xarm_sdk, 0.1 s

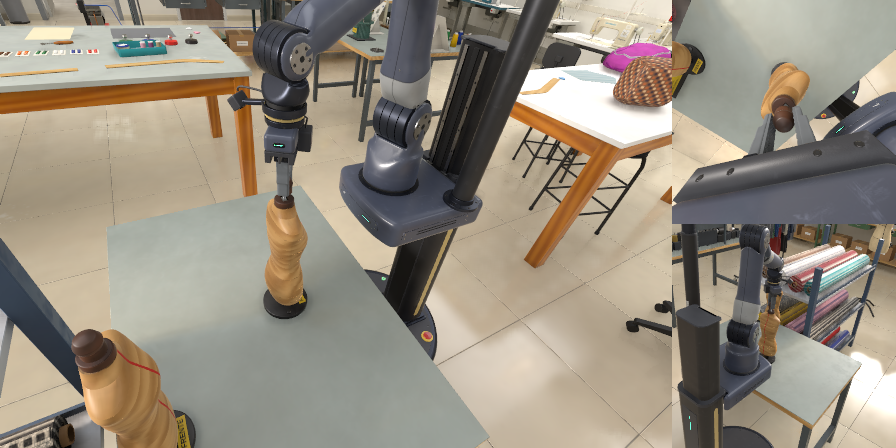R 397 114 1094, 1 0 -100, -49 -87 0, 27. Base. Camera 576 607 1448, -40 -65 -65, -89 45 9
arm.set_servo_cartesian([397.3, 114.3, 1094.3, -179.9, -0.4, -29.2])
arm.set_gripper_position(211)
base.move(0.0, 0.0, 0.0)

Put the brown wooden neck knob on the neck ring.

arm.set_servo_cartesian([397.2, 114.1, 1093.9, -179.9, -0.4, -29.4])
arm.set_gripper_position(0)
base.move(0.0, -0.2, 0.0)
